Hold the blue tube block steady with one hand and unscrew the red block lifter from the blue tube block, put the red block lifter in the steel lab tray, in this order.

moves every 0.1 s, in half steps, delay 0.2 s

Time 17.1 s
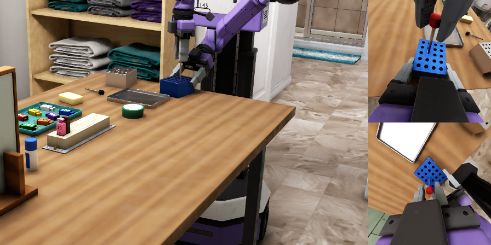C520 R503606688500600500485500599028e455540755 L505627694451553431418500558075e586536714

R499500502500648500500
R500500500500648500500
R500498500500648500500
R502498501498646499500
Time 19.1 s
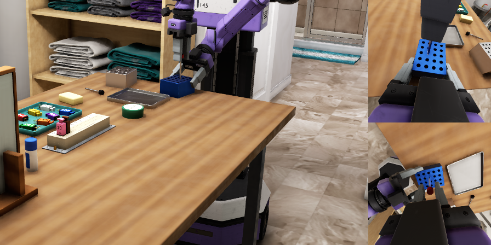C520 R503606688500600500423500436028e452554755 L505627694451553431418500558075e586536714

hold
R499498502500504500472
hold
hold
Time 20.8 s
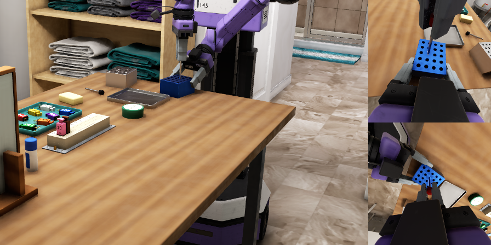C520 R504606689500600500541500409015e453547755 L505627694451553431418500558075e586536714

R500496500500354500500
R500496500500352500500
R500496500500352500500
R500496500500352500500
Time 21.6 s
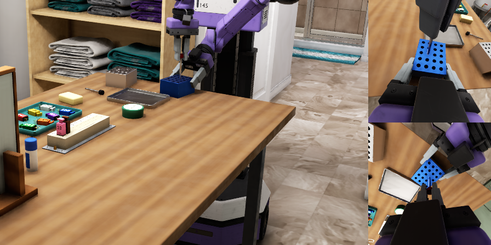C520 R503606689500600500587500549015e454543755 L505627694451553431418500558075e586536714

R502496501500354500500
R502496501500354500500
R502496501500352500500
R502494501500352500500
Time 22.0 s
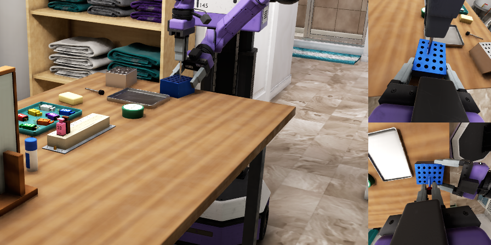C520 R503606688500600500522500597015e454540756 L505627694451553431418500558075e586536714

R502494501500352500500
R502494501500354500500
R502494501500354500500
R502494501500354500500
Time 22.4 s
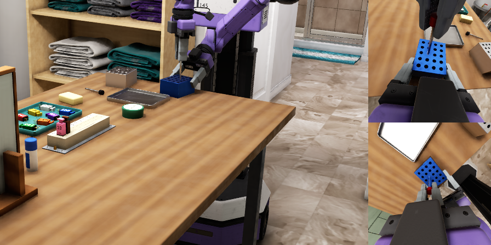C520 R503606688500600500442500582015e455538756 L505627694451553431418500558075e586536714

R500494500500360500500
R500494500500400500500
R499494502500444500500
hold
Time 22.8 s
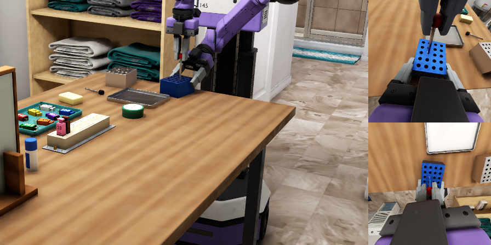C520 R503606688500600500401500514015e455537756 L505627694451553431418500558075e586536714

hold
hold
hold
R502496501500500500513
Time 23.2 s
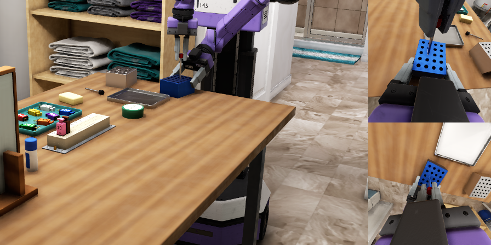C520 R503605688500600500400500499015e455537756 L505627694451553431419500558075e586536714

R502500501500508500500
R501502503500546500500
R499506502500592500500
R500502500500628500500
R500500500500642500500e496514499
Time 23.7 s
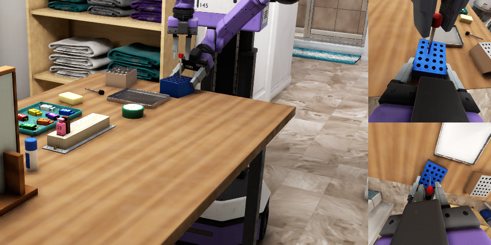C520 R504605689500600500401500511028e455537756 L505627694451553431419500558075e586536714

R500500500500646500500
R499500502500646500500
R498500499500646500500
R499500502500646500500
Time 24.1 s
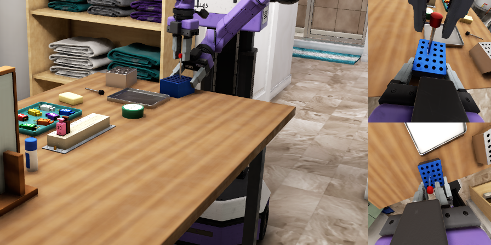C520 R504606688500600500438500578028e455539756 L505627694451553431419500558075e586536714

R500500500498646499500
R502500501498646499500
R500500500498648499500
R500500500500648500500
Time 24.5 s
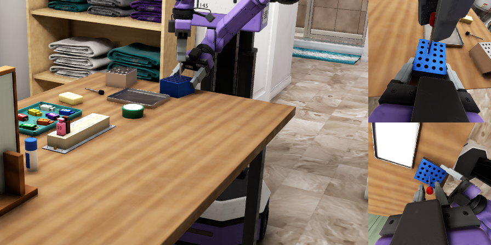C520 R503605688500600500516500599028e454541756 L505627694451553431419500558075e586536714

R500500500500648500500
R500500500500646500500
R500500500500646500500
R499500502498646499500e494520498
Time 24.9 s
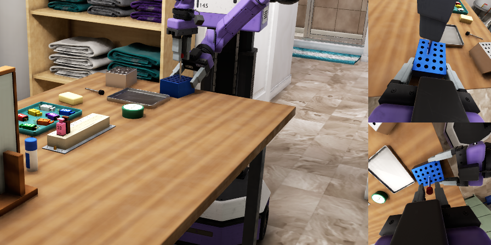C520 R504605688500600500584500554028e454543755 L505627694451553431418500558075e586536714

R500498500498646499500
R499500502498646499500
R500500500500646500500
R500500500500646500500
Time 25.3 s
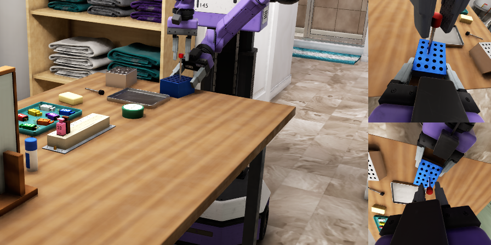C520 R504606688500600500597500474028e453546755 L505627694451553431418500558075e586536714

R500500500500648500500
R500500500500648500500
R499500502501648498500
R499500502501646498500
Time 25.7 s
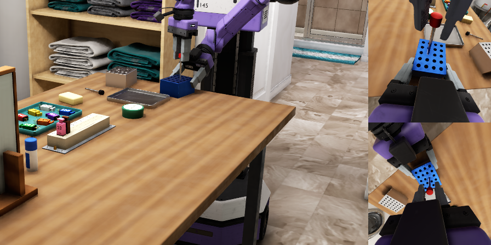C520 R503605688500600500546500411028e453548755 L505627694451553431418500558075e586536714

R500498500500646500500
R502500501500646500500
R502500501500646500500
R500500500500638500500
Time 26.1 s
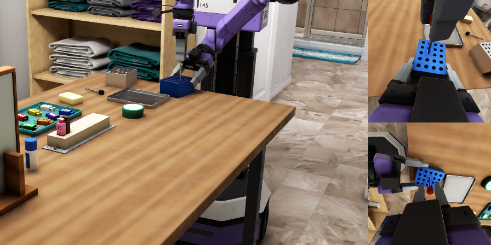C520 R503605688500600500465500406028e453551755 L505627694451553431418500558075e586536714

R500500500500600500500
R500500500500556500500
hold
R499500502500504500472
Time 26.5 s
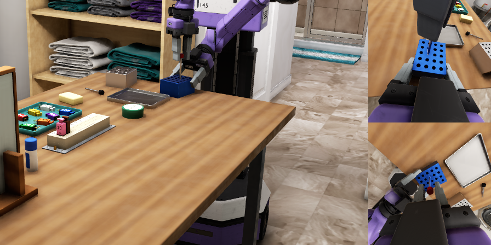C520 R503605688500600500412500452028e453554755 L505627694451553431418500558075e586536714

hold
hold
hold
R502500501500492500500
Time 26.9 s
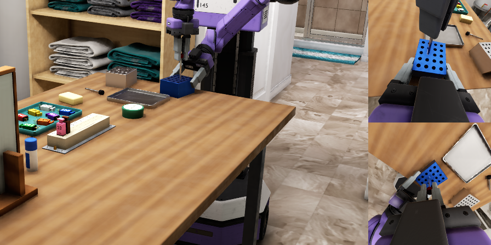C520 R503606688500600500410500456015e452554755 L505627694451553431418500558075e586536714

R502498501500454500500
R502498501500408500500
R500498500500374500500
R500498500500358500500
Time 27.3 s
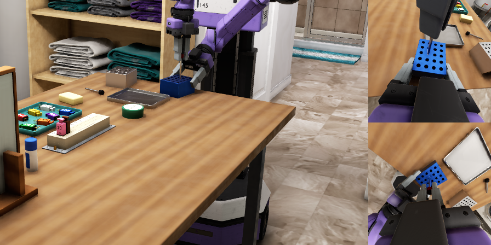C520 R503606688500600500421500439015e453553755 L505627694451553431418500558075e586536714

R500498500500354500500
R500498500499354502500
R500498500499354502500
R500498500499354502500
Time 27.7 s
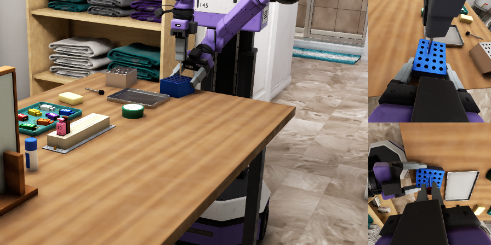C520 R504606688500600500490500400015e453550755 L505627694451553431418500558075e586536714

R500498500499354502500e502484501
R500498500500352500500
R500496500500352500500
R500496500500352500500
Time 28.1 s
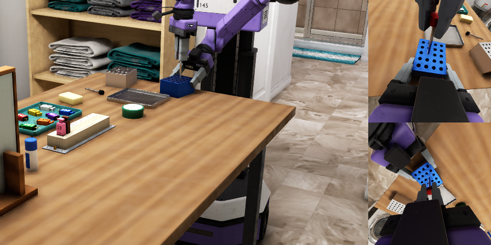C520 R503605689500600500567500426015e453547755 L505627694451553431418500558075e586536714

R500496500500354500500
R500496500500354500500
R500496500500354500500
R500496500500354500500
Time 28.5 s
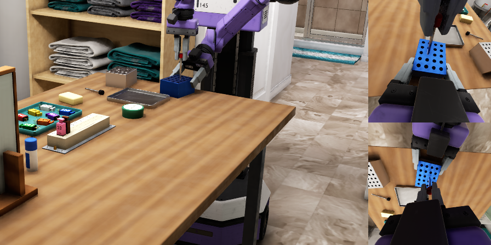C520 R503605689500600500600500500015e453544755 L505627694451553431418500558075e586536714

R500496500500354500500
R500496500500354500500
R502496501500352500500
R502496501500352500500
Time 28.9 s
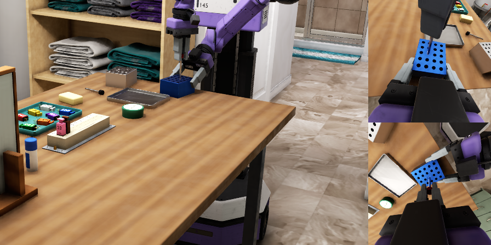C520 R503605688500600500568500574015e454541756 L505627694451553431418500558075e586536714

R502496501500352500500
R502494501500354500500
R502494501500354500500
R502494501500354500500
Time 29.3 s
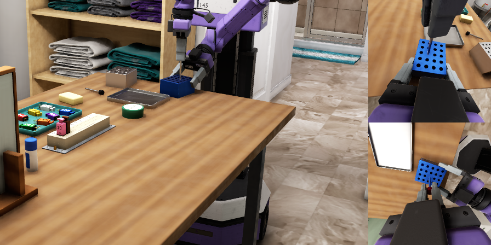C520 R503605688500600500490500600015e455539756 L505627694451553431418500558075e586536714

R502494501500352500500
R502494501500352500500
R500494500500354500500
R500494500500362500500
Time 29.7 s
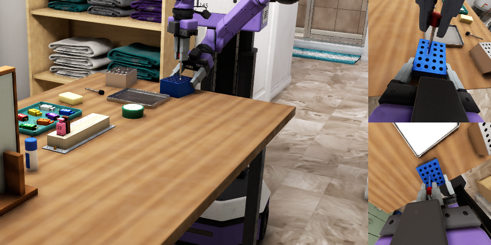C520 R503605688500600500420500560015e455538756 L505627694451553431418500558075e586536714

R499494502500400500500
R501494503500444500500
hold
hold
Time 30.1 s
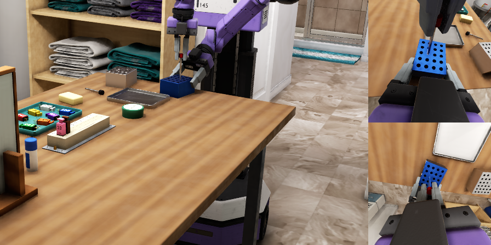C520 R503605688500600500400500501015e455537756 L505627694451553431419500558075e586536714

hold
hold
R500496500500500500513
R500500500500508500500
R500500500500546500500
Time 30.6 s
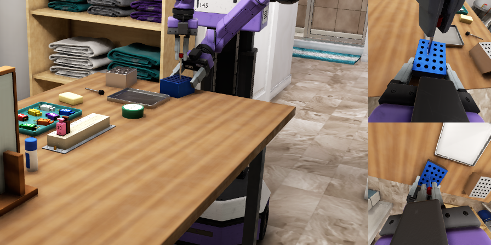C520 R503605688500600500400500499015e455537756 L505627694451553431419500558075e586536714

R499504502500592500500
R499502502500628500500e494514500
R499500502500642500500
R499500502500646500500
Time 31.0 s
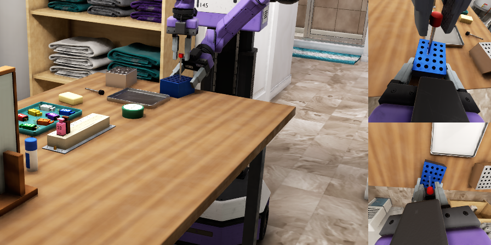C520 R504605688500600500407500537028e455537756 L505627694451553431419500558075e586536714

R500500500498646499500
R500500500498646499500
R500500500498646499500
R500500500500646500500
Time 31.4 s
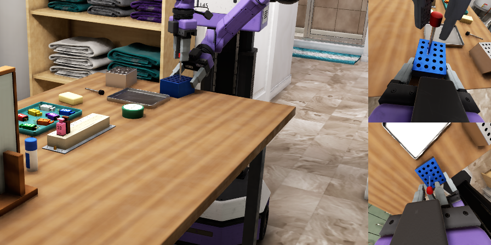C520 R503605688500600500465500594028e454539756 L505627694451553431418500558075e586536714

R502500501501646498500
R502500501500646500500
R500500500498646499500
R500500500498648499500
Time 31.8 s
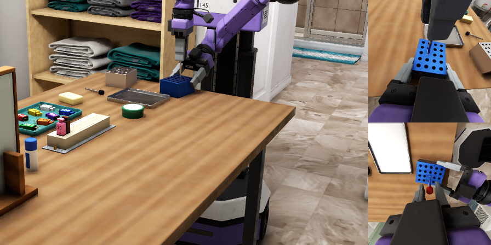C520 R504605688500600500545500589028e454541755 L505627694451553431418500558075e586536714

R500500500498648499500
R499500502500648500500
R499500502500646500500
R500498500500646500500
